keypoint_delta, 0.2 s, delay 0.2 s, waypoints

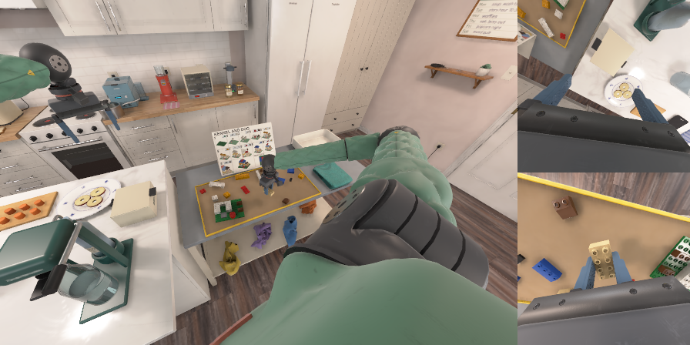R 59 762 652, 0 100 0, -66 0 -75, 31. L -564 315 534, 0 100 0, -71 0 -70, 110. Camera 848, 0 69 73, 100 0 0

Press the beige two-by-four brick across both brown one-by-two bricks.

R380510451485500468515500528 L500500499500499501500499501
